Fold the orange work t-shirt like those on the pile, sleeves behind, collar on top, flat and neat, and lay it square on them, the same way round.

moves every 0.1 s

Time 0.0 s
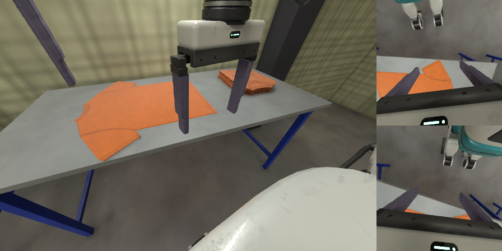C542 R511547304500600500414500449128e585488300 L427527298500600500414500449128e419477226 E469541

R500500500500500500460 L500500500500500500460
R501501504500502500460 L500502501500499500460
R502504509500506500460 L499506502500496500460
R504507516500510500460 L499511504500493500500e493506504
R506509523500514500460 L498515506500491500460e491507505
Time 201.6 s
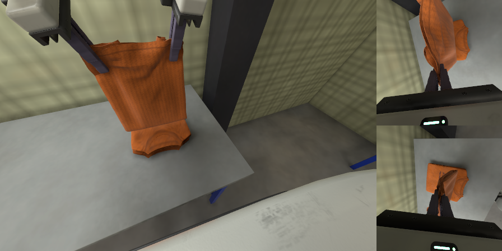C549 R486539350475591533527539412006e571489299 L439541337502591541527539412006e391509258 E483549

R493500524504500502500 L492500523504500502500
R493500523504501502500 L493499523504500501500
R493499523504501501500 L493499523504500501500
R493499523504500501500 L493499523504500501500
R493500523504500502500 L492500523504500501500
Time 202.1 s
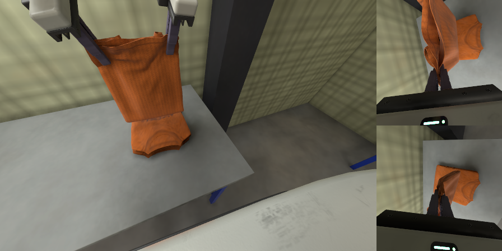C549 R482539362474589538527545415006e566491302 L436541349500589546527545415006e395510262 E483549

R493500524504500502500 L493500524504500502500
R493500524504500501500 L493500523505500502500
R493500523505500501500 L493500523505500501500
R492501523506501502500 L492501523505500501500
R493501523505501502500 L493501524505500502500
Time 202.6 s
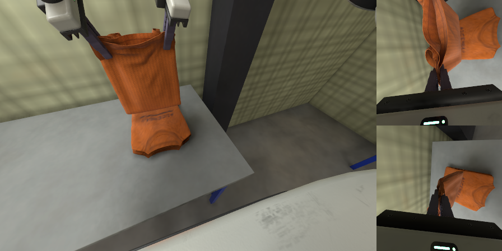C549 R478540376472584545525552419006e560495305 L431542363498585553526552418006e399512265 E483549

R493502523505500502500 L493501524505500502500
R493502523505500502500 L492501523505500502500
R493502523505500502500 L492502523505500502500
R493502523505500501500 L493502523505500501500
R493503523505500501500 L493502523505500501500
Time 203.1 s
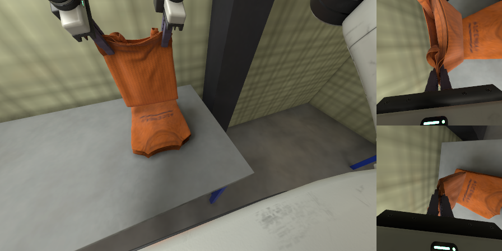C549 R474541389469580552524559423006e553499308 L427543376496580560524559423006e404514269 E483549

R492503523505500502500 L492503523505500502500
R493503523505501502500 L492504523505500502500
R493504522504501502500 L493504523505500501500
R493505522504500501500 L492504522504500501500
R493506522504500501500 L493505522504500501500
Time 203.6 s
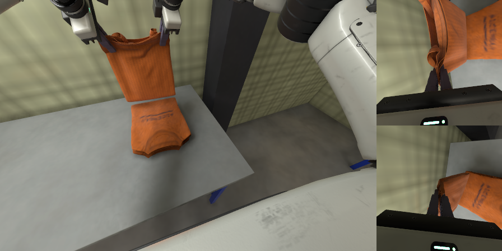C549 R471543400468576557522565427006e545506310 L424545387494575565523565427006e412517274 E483549

R494506518504500501500 L495505518504500501500
R495503513503500501500 L496504513503500501500
R498500507 L497501506
hold
R500500500 L500499500
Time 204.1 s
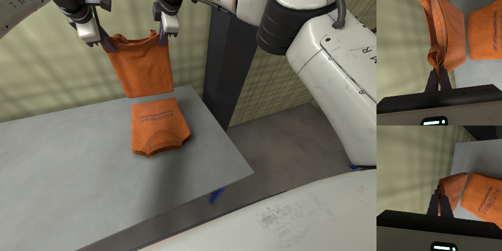C549 R468545407467573560522568430006e539510310 L421547394494573568522568430006e416518276 E483549

L500499500501500501500
hold
hold
hold
hold
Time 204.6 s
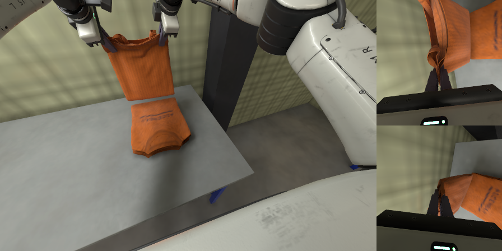C549 R468545407467573560522568430006e539510310 L421547394493572569521568430006e416518276 E483549

hold
hold
hold
hold
hold
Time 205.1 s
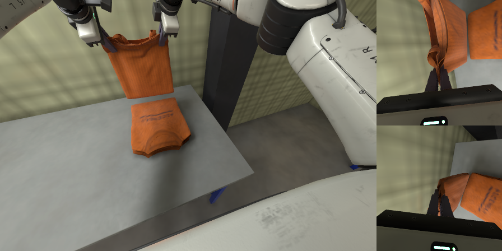C549 R468545407467573560522568430006e539510310 L421547394493572569521568430006e416518276 E483549

hold
hold
hold
hold
R501503501501500500500 L501504501500499500500
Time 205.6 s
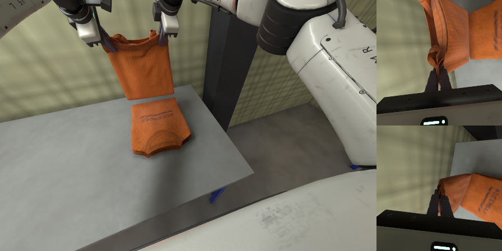C549 R468545407467573560522568430006e539510310 L421547394493572569521568430006e416518276 E483549

R502508501 L502508501
R503511501501499501500 L504512500500498500500
R502512500500498501500 L504513498
R503510498 L504511495
R502508493500499500500 L503508491
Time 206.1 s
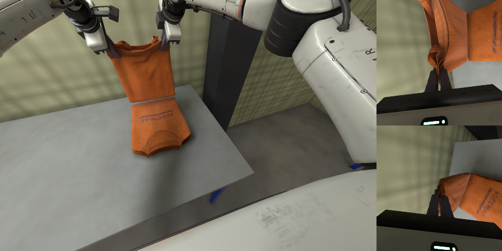C549 R470551407465572560523568431006e544511312 L423553393492572568523568431006e413521276 E483549

R504506488e517490499 L504506487
R506504484 L506505484
R507505483 L506505484
R506506483500500500500 L506505484
R505506485 L505506485
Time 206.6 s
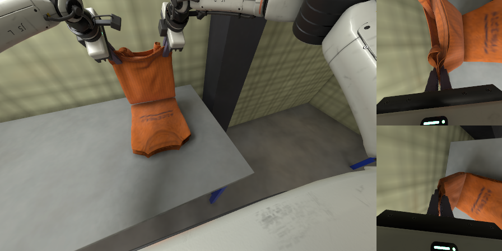C549 R472554399465572560523569431006e554505311 L426556385492572569523568431006e403522271 E483549

R505505485 L505506486
R505505486 L505506486
R505506486 L505506486
R504506486 L505506486
R504506486 L504507486500499500500
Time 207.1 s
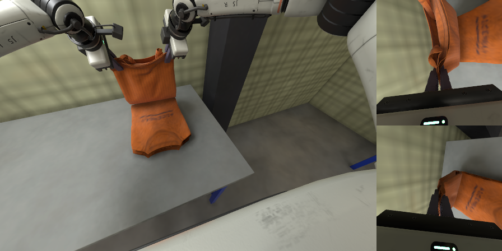C549 R475558391465572560523569431006e561502309 L429560377492572569523568431006e397523267 E483549

R504507486 L504507486e491499493
R505507487 L505507487e492498493
R505508487501500500500 L505507487501501500500
R504508487 L504508487
R504508487 L504509487
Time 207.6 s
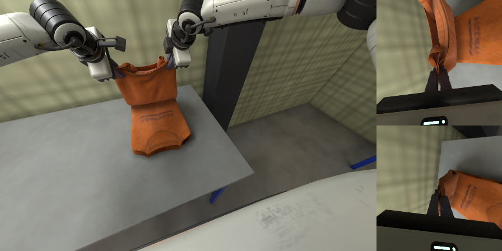C549 R477562384465571561523569432006e566500308 L431564370491572569523569432006e392523263 E483549

R505509487 L505509487
R505509487 L505509487
R504509488501500501500e511508502 L504509488501500500500
R503509488e513514505 L504509488
R504510488e512514505 L505509488
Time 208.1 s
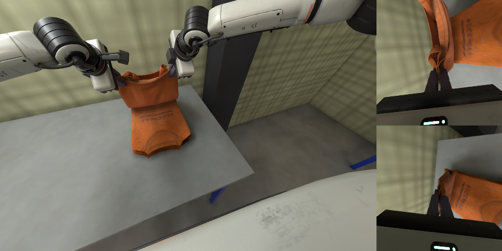C549 R480567377465571561523570432006e572503308 L433569363491571570523570432006e388525261 E483549

R504510488501500500500e510511503 L504510488501500501500
R504511488e509510502 L504511488
R504510488501500501500e510513503 L504510489501500500500
R504510489501500501500e511517504 L504510489501500500500
R504511489e509518504 L504510489501500501500
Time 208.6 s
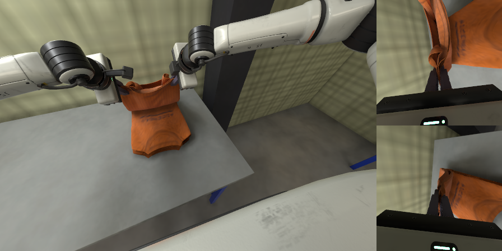C549 R482573370464570562522571433006e577510310 L436575357491570571523571433006e386528258 E483549

R503511489501500500500e508519504 L503511489
R503509492e507515503 L502509491501500500500
R502506494501500500500e504511502 L502506494
R501503497e502506501
Re501501500 L501501499
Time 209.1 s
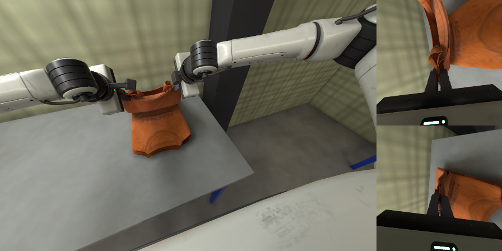C549 R483577366464569563522572434006e580517311 L437579353491569572522572434006e384529257 E483549

hold
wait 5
L500499500
hold
Re501502499 Le501501500
R500499500
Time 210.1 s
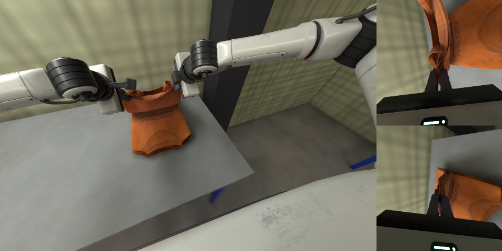C549 R483577366464569563522572434006e580516311 L437578352491569572522572434006e384529257 E483549

Re502504499 Le501504500
Re502505498 Le501505500
Re502506498 Le501506500
R500499500501500500500e502506498 Le501506500
Re502507498 Le501506500
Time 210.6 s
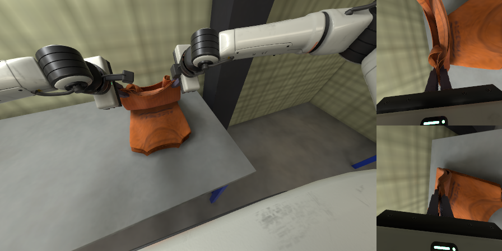C549 R483571366464569563522572435006e581514310 L437573353491569572522572434006e385526257 E483549

Re501508497 L500499500e501507499
Re501509497 Le501508499
Re501510497 Le501509499
Re501510497 Le502510500
Re501511497 Le502511499
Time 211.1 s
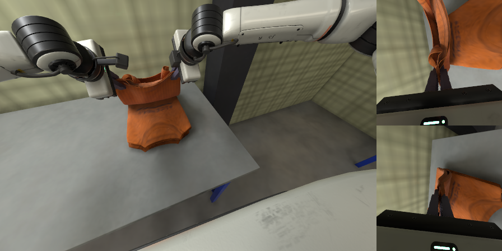C549 R483562366464568564522572435006e581510309 L437564353491569572522572434006e385522257 E483549

Re501512496 Le502510499
Re501512496 Le502511499
Re500512497 L499499500e502511500
Re500512497 Le502510500
R500499500e500512497 Le503510500
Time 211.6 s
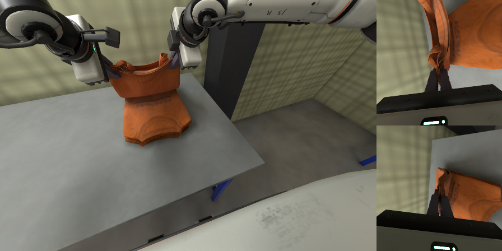C549 R483551366464568563522572435006e581506307 L437553353491569572522572434006e386517256 E483549

Re500512497 Le503511500
Re499512497 Le503510500
Re499512497 Le504510500
Re499512496 Le504511500
Re499513496 Le504511500
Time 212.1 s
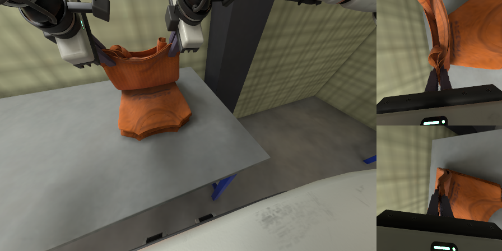C549 R483541366464568564522572435006e580502305 L437542353491569572522572434006e388512256 E483549

Re498513497 Le504511500
Re498513497 Le504511500
Re498513497 Le505511500
Re498513497 Le505511500
R500500500e497513497 Le505511500
